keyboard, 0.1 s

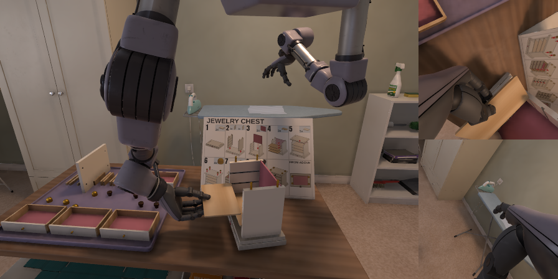R 310 140 1108, 3 99 12, -39 -10 92, 96, tips 15 -37 107, 29 132 104, 5 133 105, -19 133 102, -45 125 81. L -17 404 587, 99 5 13, 7 -98 -21, 0, tips 15 -41 123, 21 -55 126, 5 -52 124, -11 -49 121, -29 -50 110. Base. Camera 1329, -1 35 94, 100 2 0

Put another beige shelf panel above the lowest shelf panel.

L> d2 q1
